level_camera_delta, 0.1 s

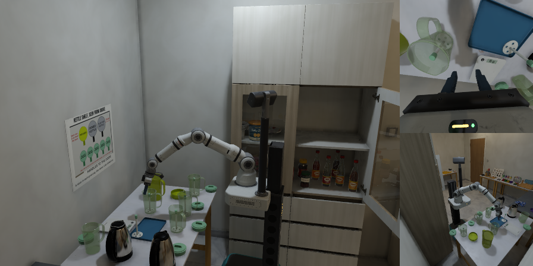R -400 1038 2172, -29 96 -2, 7 -1 -100, 44. Base. Camera 1255, 0 27 96, 100 1 0

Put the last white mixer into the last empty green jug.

R493502441500491499500
